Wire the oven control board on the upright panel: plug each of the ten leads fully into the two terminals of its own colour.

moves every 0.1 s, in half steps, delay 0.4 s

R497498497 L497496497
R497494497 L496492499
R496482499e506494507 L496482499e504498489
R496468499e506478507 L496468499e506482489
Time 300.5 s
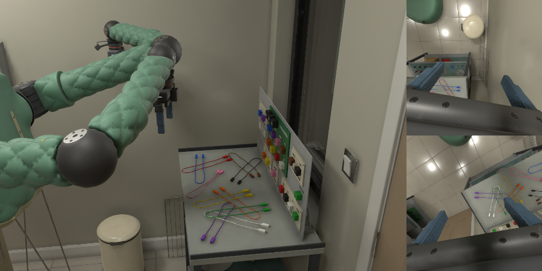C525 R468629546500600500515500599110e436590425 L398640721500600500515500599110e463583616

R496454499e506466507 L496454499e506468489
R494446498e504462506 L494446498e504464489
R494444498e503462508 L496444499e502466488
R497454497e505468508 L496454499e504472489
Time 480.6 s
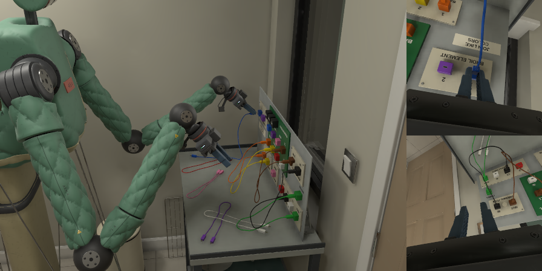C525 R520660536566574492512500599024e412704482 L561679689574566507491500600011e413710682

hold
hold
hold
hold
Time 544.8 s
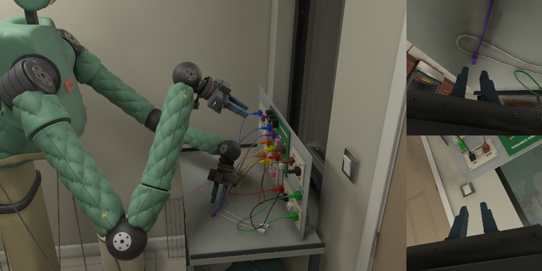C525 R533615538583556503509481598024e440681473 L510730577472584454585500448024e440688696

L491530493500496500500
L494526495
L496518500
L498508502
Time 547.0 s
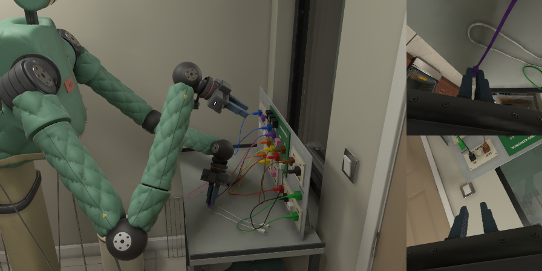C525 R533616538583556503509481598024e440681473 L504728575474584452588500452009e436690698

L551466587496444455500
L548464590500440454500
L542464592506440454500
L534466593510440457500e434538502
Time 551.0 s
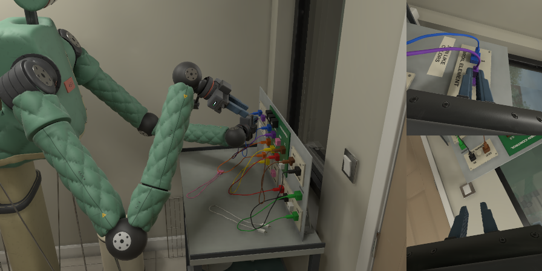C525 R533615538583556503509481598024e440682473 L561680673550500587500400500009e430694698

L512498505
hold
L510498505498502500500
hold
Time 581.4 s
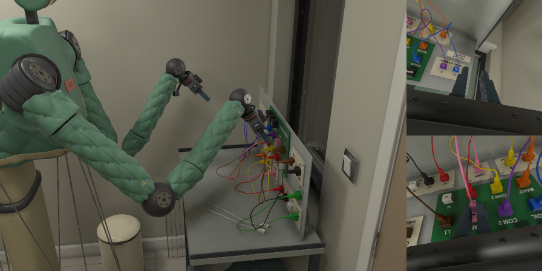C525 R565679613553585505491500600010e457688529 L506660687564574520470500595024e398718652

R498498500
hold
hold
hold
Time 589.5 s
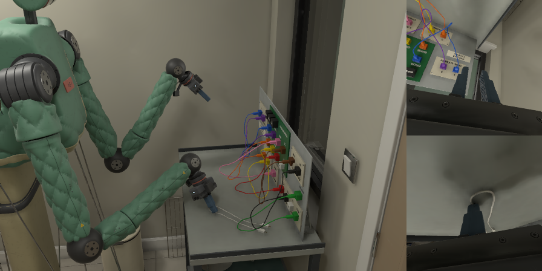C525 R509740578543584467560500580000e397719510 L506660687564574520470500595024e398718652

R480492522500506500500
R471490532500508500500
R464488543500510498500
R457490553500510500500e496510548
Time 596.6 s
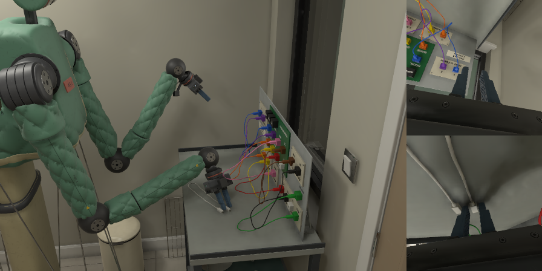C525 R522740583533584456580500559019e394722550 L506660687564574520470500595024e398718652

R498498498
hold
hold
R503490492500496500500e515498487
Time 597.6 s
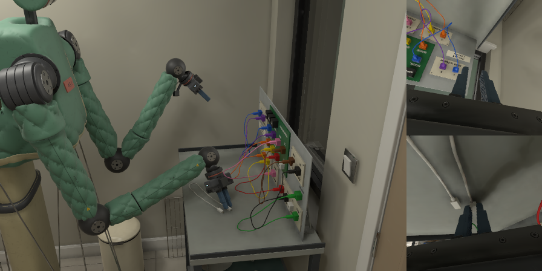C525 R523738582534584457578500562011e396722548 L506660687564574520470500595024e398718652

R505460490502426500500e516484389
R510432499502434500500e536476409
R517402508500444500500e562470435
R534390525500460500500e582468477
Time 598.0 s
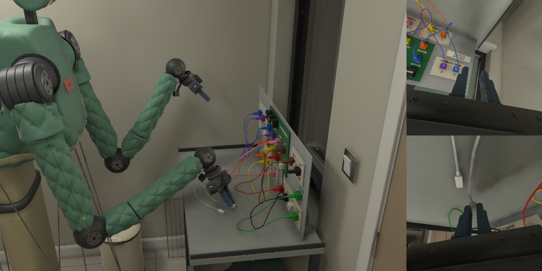C525 R526730576549584476543501590011e396722530 L506660687564574520470500596024e398718652

R547396540500474500500e595470514
R563410556500488500500e604468545
R575430565
R587452562
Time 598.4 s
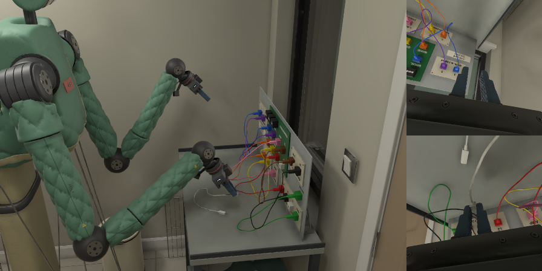C525 R529714576555584500499500600011e402717510 L506659687564574520470500595024e398718652

R594472552
R589490534
R577502521
R553504509
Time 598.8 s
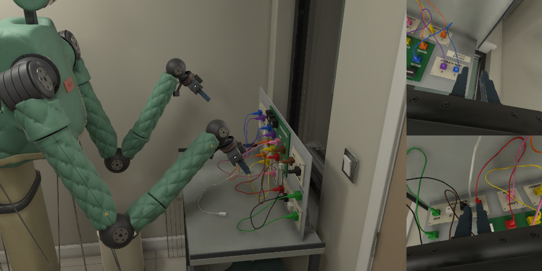C525 R542699586554584505491500600011e423711517 L506660687564574520470500595024e398718652

R532502503
R514500499
hold
hold
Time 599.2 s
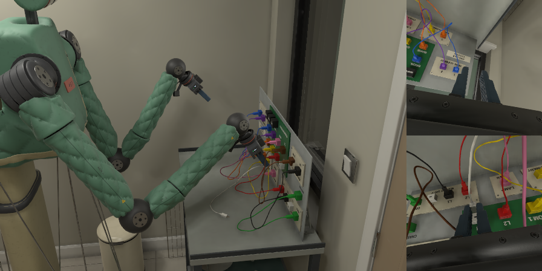C525 R563697595554584504491500600011e437704528 L506660687564574520470500595024e398718652

hold
hold
hold
hold
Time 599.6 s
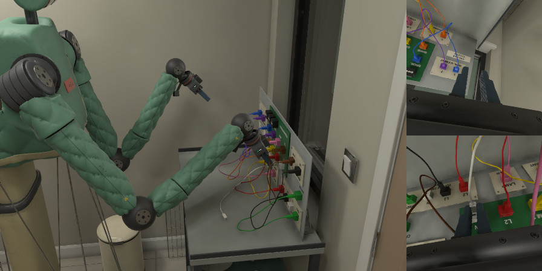C525 R566697596554584505491500600011e440702529 L506660687564574520470500595024e398718652

hold
hold
hold
hold
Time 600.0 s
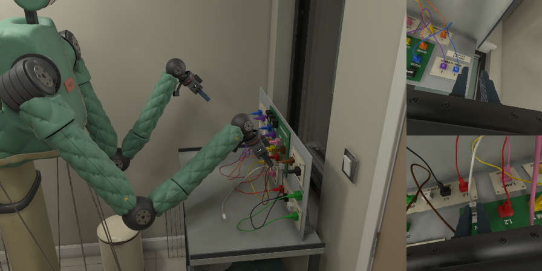C525 R566697596554584505491500600011e440702529 L506660687564574520470500595024e398718652

hold
hold
hold
hold
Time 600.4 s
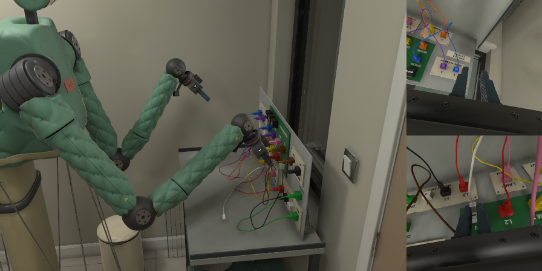C525 R566697596554584505491500600011e440702529 L506660687564574520470500595024e398718652

R501494494
R503494488500498500500
R505494490
R504496496
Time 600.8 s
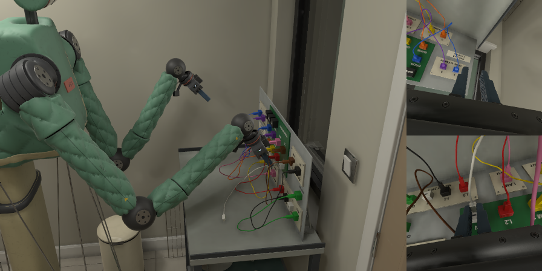C525 R566697596554584505491500600011e440702529 L506660687564574520470500595024e398718652

R506498501
R508498501
R508498501
R508500501500500498500
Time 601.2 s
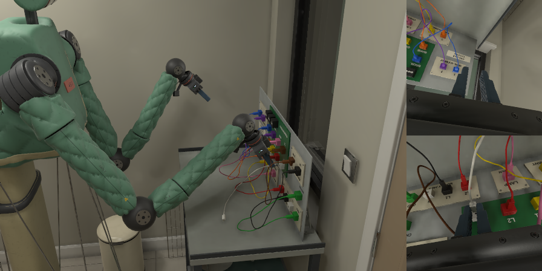C525 R567697594554584505490500600011e440702528 L506660687564574520470500595024e398718652

R510500501
R512498501500500498500
R518498502
R524498502500500496500
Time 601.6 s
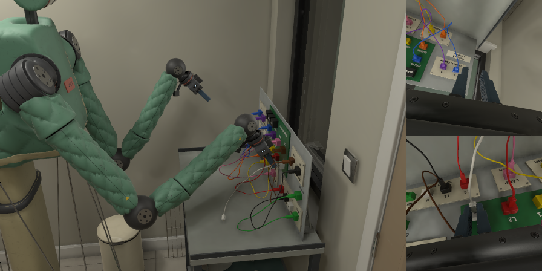C525 R569697594554584505490500600011e442701529 L506660687564574520470500595024e398718652

R526498502
R530498501
R530498501
hold
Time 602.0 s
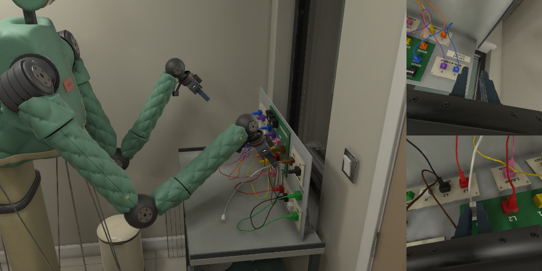C525 R570697594554584505490500600011e443700529 L506659687564574520470500596024e398718652

R512498499
R504498498498500496500
R498498500
R496498500500500500500
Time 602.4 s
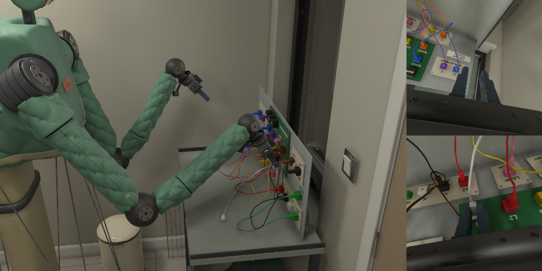C525 R572697594554584506490499600010e444699530 L506659687564574520470500596024e398718652

R496496500500500500500
hold
hold
hold
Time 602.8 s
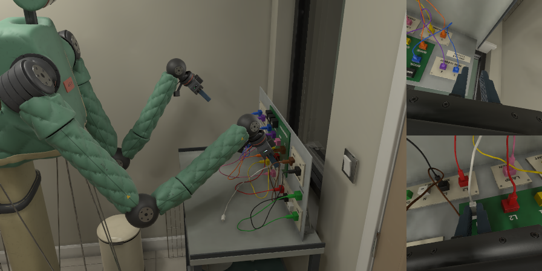C525 R572697594554584506490500600010e443700530 L507660687564574520470500595024e398718652

R496496500498500502500
hold
R494496499498500500519
hold
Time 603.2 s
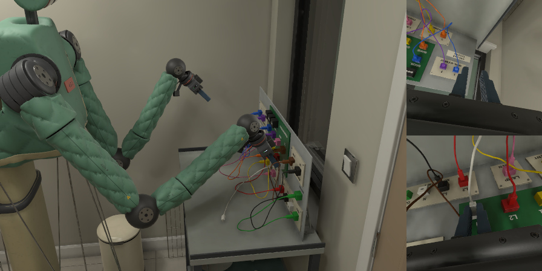C525 R572697594555584506490499600010e443700530 L506660687564574520470500595024e398718652

R494496499500500502500
hold
hold
hold
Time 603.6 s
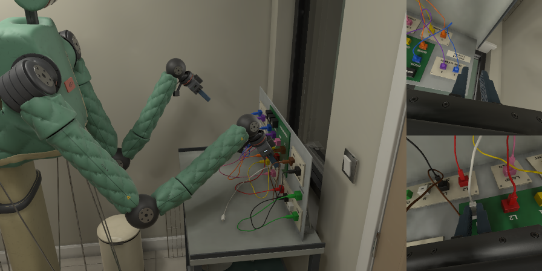C525 R572697594555583505490500600010e443700529 L506660687564574520470500595024e398718652

R500498500
hold
R496496500
R486492499
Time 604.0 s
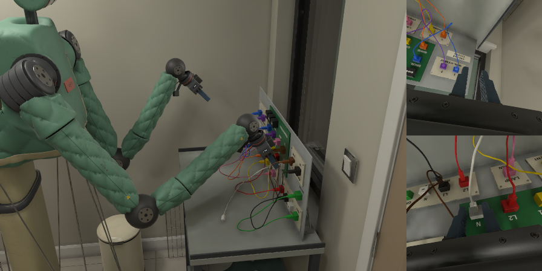C525 R571697594554584506490500600029e443700529 L506659687564574520470500595024e398718652

R474486496
R454476494500502500500
R433472488500506500500e477514484
R408482474500520500500
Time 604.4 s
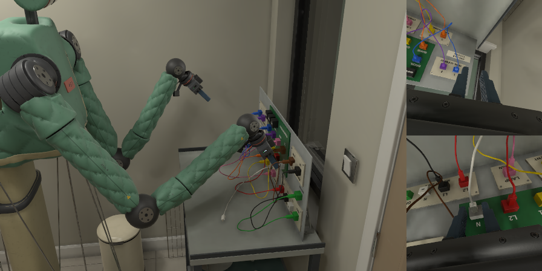C525 R571697594554584505490500600029e443700530 L506660687564574520470500595024e398718652

R395496457500536500500
R395522443500554500500
R400540431498566500500
R406550430498570502500
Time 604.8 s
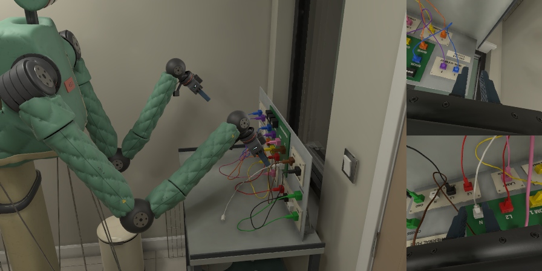C525 R560692592554584503494500600029e438703527 L506660687564574520470500596024e398718652

R406552430500572502500
R404554429500574500500e422532525
R407558438498574500500e427526530
R425572457498572500500e442520549
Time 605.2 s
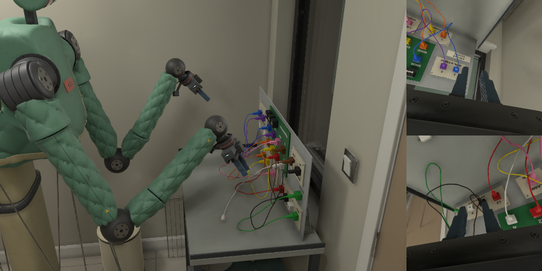C525 R538698579552584482534500594029e421713527 L506659687564574520470500596024e398718652

R447590481498570502500e451514574
R477584508498556502500e469506606
R500572526500540500500e481496625
R510544529500524500500e498492590
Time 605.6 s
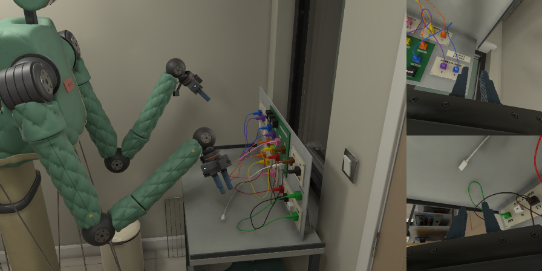C525 R521708567538584461573499569029e403720531 L506660687564574520470500595024e398718652

R508524523e512492547
R505508508500504500500
hold
hold
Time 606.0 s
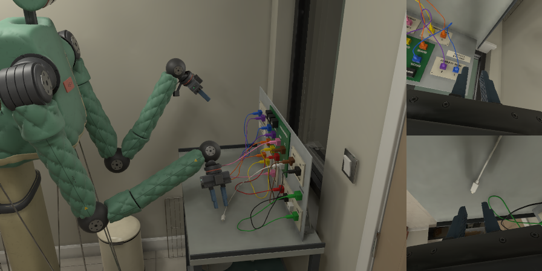C525 R515728568517584449595500531029e394722551 L506660687564574520470500595024e398718652

hold
R498498500501508494496
R496500498501518488500e501498510
R493502493502534478500e500498502
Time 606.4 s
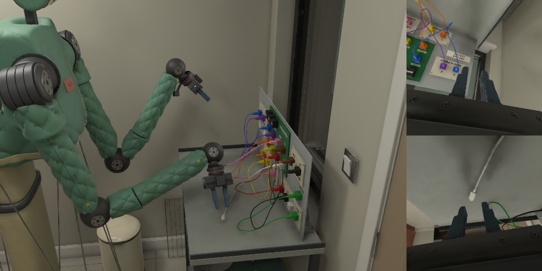C525 R516730570515584448596500528029e394721557 L506660687564574520470500596024e398718652

R493508489503546470500e500500500
R497526488502536476500e500500502
R503540488501516490500
R505534492
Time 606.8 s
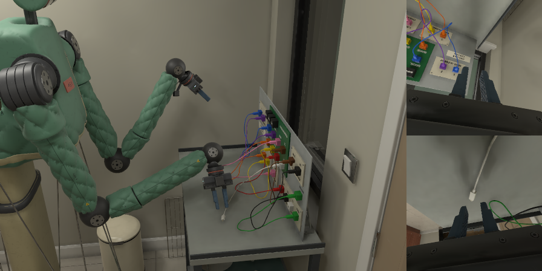C525 R516730570515583447598494519025e394721559 L506660687564574520470500595024e398718652

R503522494
R500510496
hold
hold
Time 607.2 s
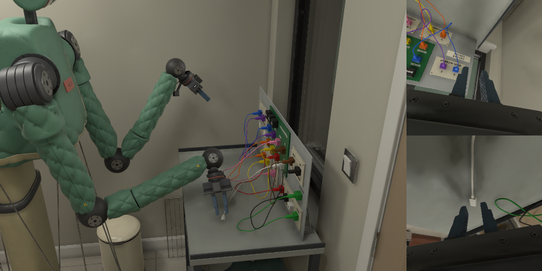C525 R516736567515582444598481498025e392721558 L506660687564574520470500595024e398718652

hold
R498498498500500500475
hold
hold
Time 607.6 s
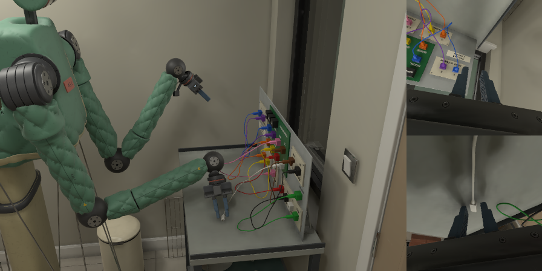C525 R516739567515582445598481498025e391721558 L506660687564574520470500595024e398718652

R498496500
hold
hold
hold
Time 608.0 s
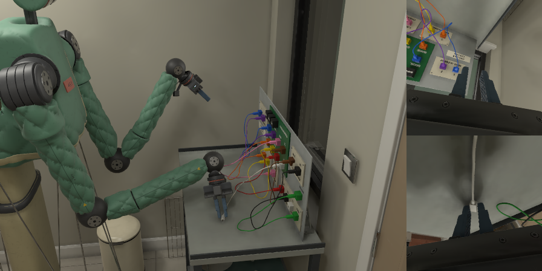C525 R516739567515582444598481498011e391721558 L506660687564574520470500595024e398718652

hold
hold
hold
R499494492502494500500
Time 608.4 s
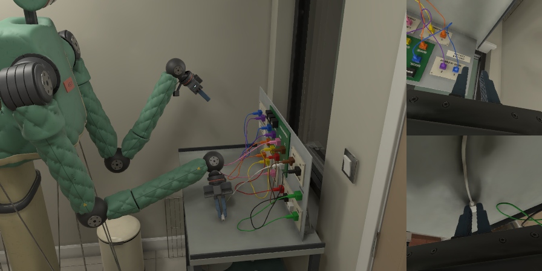C525 R516738567515582444598481498011e391721558 L506660687564574520470500595024e398718652

R499490484502486502500
R503482470499472508500
R505476462497458510500e508506430
R507470462497444512500e506506410
R511466467497432512500e507502398
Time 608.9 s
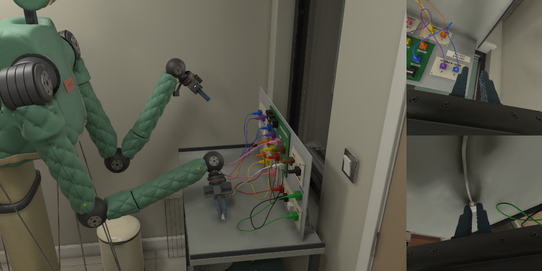C525 R516738567515582445598481499011e391722558 L506660687564574520470500595024e398718652

R512466475497430512500e509498398
R514468481495428510500e511492397
R515466485493428507500e515488395
R519464488494426505500e521480393
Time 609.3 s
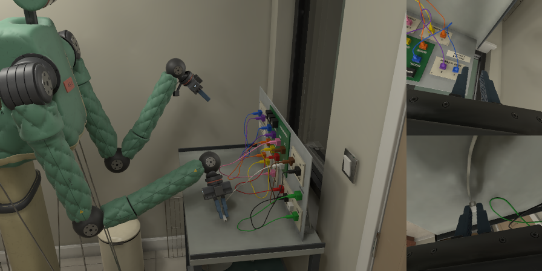C525 R518734560526583450595488529011e390723544 L506660687564574520470500596024e398718652

R527458494496426504500e531474398
R536454501498428502500e542468407
R546450506498428500500e556462412
R555450511500430500500
